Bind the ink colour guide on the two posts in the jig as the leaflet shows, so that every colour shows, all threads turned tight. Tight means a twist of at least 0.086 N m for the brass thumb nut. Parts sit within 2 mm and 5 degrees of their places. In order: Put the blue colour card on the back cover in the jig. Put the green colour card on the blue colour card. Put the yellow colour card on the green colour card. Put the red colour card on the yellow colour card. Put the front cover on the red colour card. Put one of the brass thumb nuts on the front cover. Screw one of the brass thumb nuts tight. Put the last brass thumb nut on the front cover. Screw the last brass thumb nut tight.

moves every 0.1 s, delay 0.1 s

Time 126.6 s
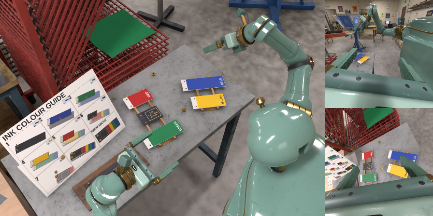C553 R550717484444574539577528558110e632727472 L502713373574508567564523426110e477741274

hold
B501501500
B504502500
B509503500
R499500500 L499500500 B513505500
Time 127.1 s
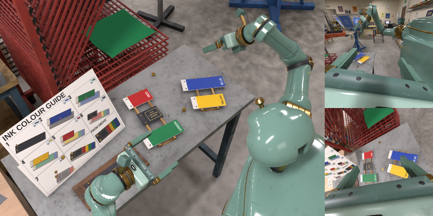C553 R549717484444573539577528558110e631727472 L501713373574508567564523426110e476741274

B517507500
B520509500
B523510500
B525511501
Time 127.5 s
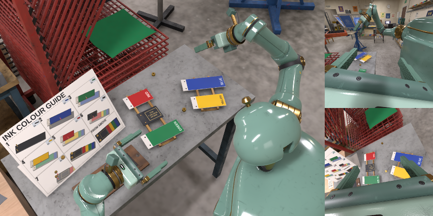C553 R541717485444573539577528558110e624727473 L493713374574508567564523426110e468741274

B527511501
B528512500
B529513500
B529512500
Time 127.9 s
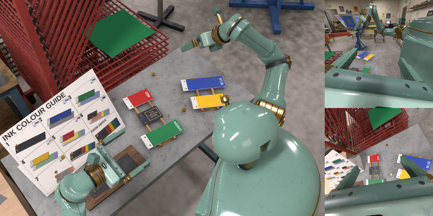C553 R528717486444574538577528558110e611727474 L480713374574508567564523426110e456741275

B528512500
B525511500
B523510500
B520508501
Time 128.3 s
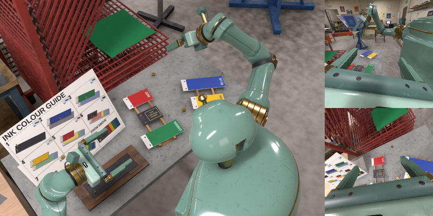C553 R515717487444574539577528558110e598727474 L467713375574508567564523426110e443741276

B517507501
B514506500
B509504500
B505502500
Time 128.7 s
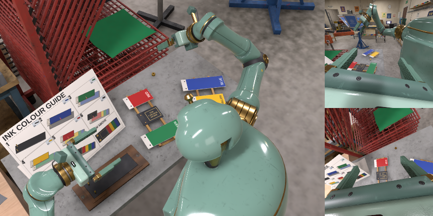C553 R508717487444574538577528558110e590727475 L460713376574508567564523427110e435741276

hold
hold
hold
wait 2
R499499500
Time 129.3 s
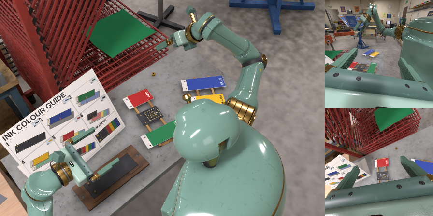C553 R507717487444574538577528558110e588727475 L459713376574508567564523427110e434741277

R497498502500501502500
R494497504500503504500
R491496506500504505500
R488494508500505506500
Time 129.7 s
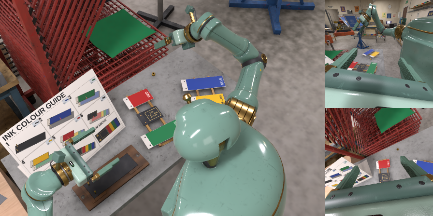C553 R505716488443572540577531556110e588726475 L459713376574508567564523427110e434741277

R485492511500506508500
R483489513501507511500
R480487516503508513500
R479484518504507514500
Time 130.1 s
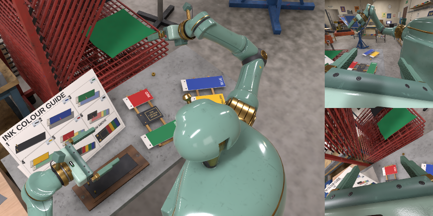C553 R498713493438564546577540549110e588723476 L459713376574508567564523427110e434741277

R478480521506507516500
R477477522508506517500e499492501
R477474523511504518500e497494501
R478470523514502518500e498495501
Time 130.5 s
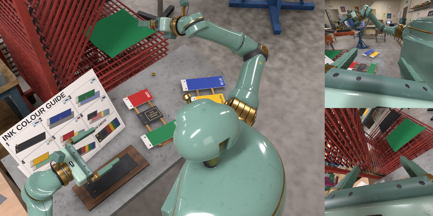C553 R488704502431544557571553546110e588718476 L459713376574508567564523427110e434741277

R480468521516500518500
R482468516518498516500e503492499
R483469511520495514500e505488499
R484471505523492511500e504489498 Le501500500
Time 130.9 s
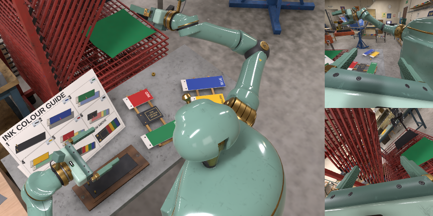C553 R479692511423512563557556560110e588714476 L459713376574508567564523427110e434741277

R485479500524489507500e506491498
R486488494524486503500e507492497
R490497489524485499500e507491496
R493511486523483493500e509491495
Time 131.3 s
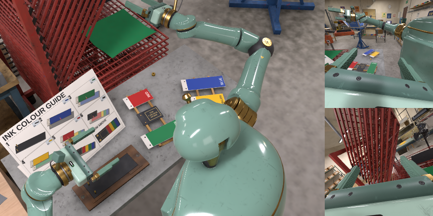C553 R473684510413486547540536584110e591709475 L459713376574508567564523427110e434741277

R496525484521482488500e510491494
R501538486519483484500
R507551489515484479500
R515559492512484476500e511493493
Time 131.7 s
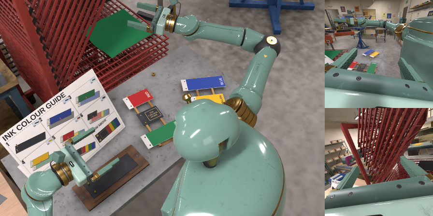C553 R472697503402494520520502598110e595705473 L459713376574508567564523427110e434741277

R524567495509486473500e513496492
R533571499507489471500e512496492
R540571503504491470500e512497492
R546568504501493471500e510498493
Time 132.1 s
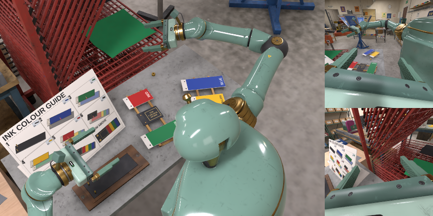C553 R483726502405531502498486599110e600703469 L459713376574508567564523427110e434741277

R550563505499495472500e510498493
R552557505498497473500e510500493
R552550504498499475500e508500494
R550543503497500477500e508500494
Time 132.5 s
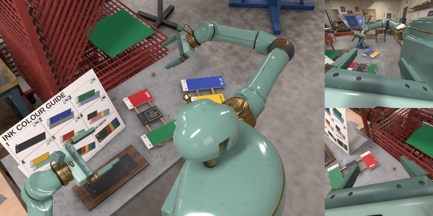C553 R502749504422562496487489598110e605703466 L459713376574508567564523427110e434741277

R545534502497501480500e505499496
R539527502497501483500e505500496
R532521501498501486500e504502497
R523514500498501490500e503501498
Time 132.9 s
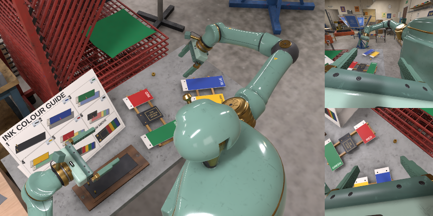C553 R523766505445583494485498599110e608703464 L459713376574508567564523427110e434741277

R514508500499501494500e501499499
R507504500499501497500
hold
hold
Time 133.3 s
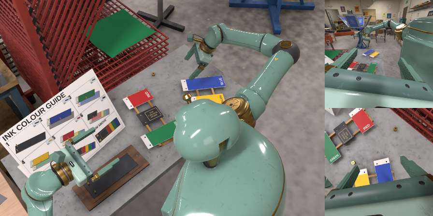C553 R529770506452587493487500599110e609703463 L459713376574508567564523427110e434741277

hold
hold
hold
R501507500500500500496
R501517500501499500489
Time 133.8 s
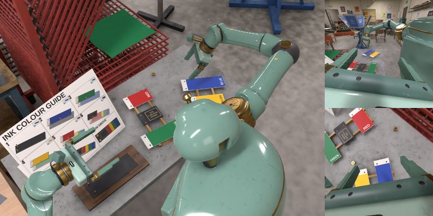C553 R529770506452587493487500599109e609703463 L459713376574508567564523427110e434741277

R502529500
R502536501500499500493
R504538501500499500500
R507536501
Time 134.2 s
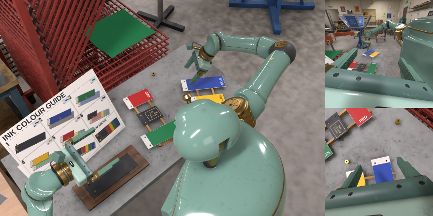C553 R529781506452587493485500599092e607705465 L459713376574508567564523427110e434741277

R510525502501499500500
R511513502
R508505502
hold
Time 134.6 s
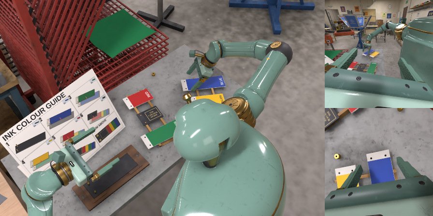C553 R533792506452587492484500599092e605708467 L459713376574508567564523427110e434741277

hold
hold
R500504499
R500508499
R500511499
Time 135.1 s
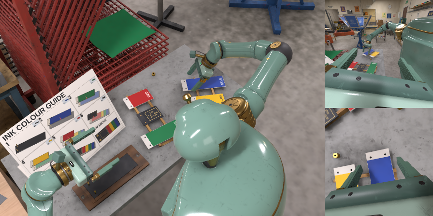C553 R533794506452587492484500599092e605708467 L459713376574508567564523427110e434741277

R500510500
R500507500
hold
hold
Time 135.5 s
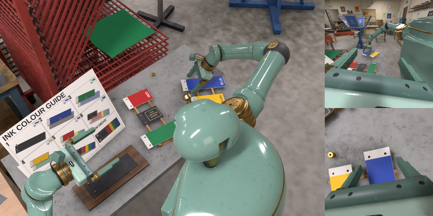C553 R533798506452587492484500599092e603709468 L459713376574508567564523427110e434741277

R500499500500500500460
R500499500500500500460
R500499499500500500460
R501499499500500500490
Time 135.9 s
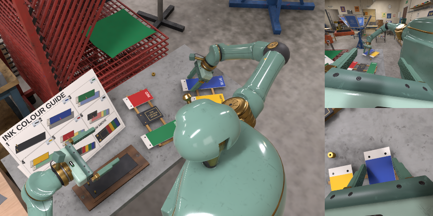C553 R533797506452587492484500599069e603709468 L459713376574508567564523427110e434741277

R501499500500500500490
R500500500500500500490
hold
hold
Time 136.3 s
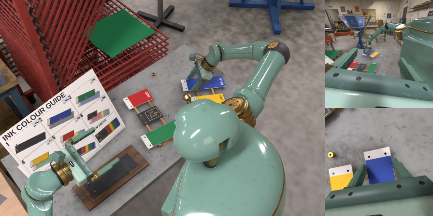C553 R533797506452587492484500599069e603709468 L459713376574508567564523427110e434741277

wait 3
R501489500 L496495492
R499477498 L492490483
R492470491500499500500e509494493 L487485472
R482471482500497500500 L483481466
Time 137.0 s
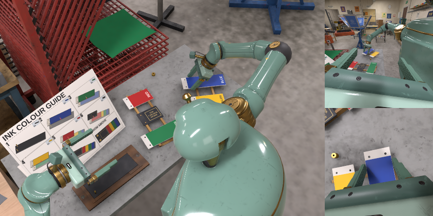C553 R533793506452587493484500599069e605707467 L457711372574508567564523427110e434740274

R471482473500496500500 L480478462
R464495466499495500500 L479478461
R460500463499494500500 L479478460
R461500463500494500500 L480477460
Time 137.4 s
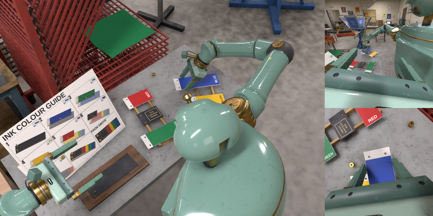C553 R522785495453587490479500598069e605706467 L449702357574508567564523427110e436735264

R461500463500494500500 L482478462
R460500462500494500500 L483480465
R460500462500493500500 L487485474
R462501462500494501500 L491490483
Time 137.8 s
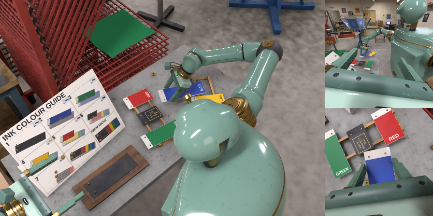C553 R505785479454588486470500595069e597711472 L441693340574508567564523427110e438729257

R463501461500494501500 L496494492
R464500460500494500500
R465500459500494500500
R466500458500494500500e460519508 L500500499
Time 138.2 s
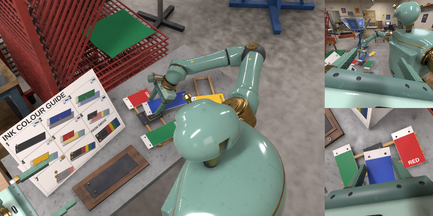C553 R489786462455587481461500592069e584720478 L439690336574508567564523427110e438727256

R467500457500494500500e458515507
R468500456500494500500e457517504 Le500497498
R470500454500494500500e455519500
R472500454500493500500e455516497
